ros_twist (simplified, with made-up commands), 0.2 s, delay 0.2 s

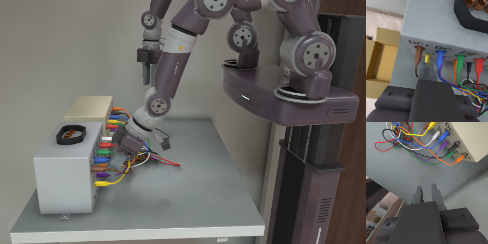R 362 -307 235, 2 3 -100, 72 -70 0, 25. L 533 98 100, 54 -9 -84, -15 -99 1, 4. Base. Camera 561 895 524, -25 -91 -34, -97 25 4

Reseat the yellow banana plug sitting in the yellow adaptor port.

right_twist: {linear: {x: 0.000, y: 0.000, z: 0.000}, angular: {x: 0.00, y: 0.00, z: 0.00}}
right_gripper: {position: 0.025}
left_twist: {linear: {x: -0.001, y: 0.000, z: -0.003}, angular: {x: 0.00, y: 0.00, z: 0.00}}
left_gripper: {position: 0.019}
cmd_vel: {linear: {x: 0.000, y: 0.000}, angular: {z: 0.00}}
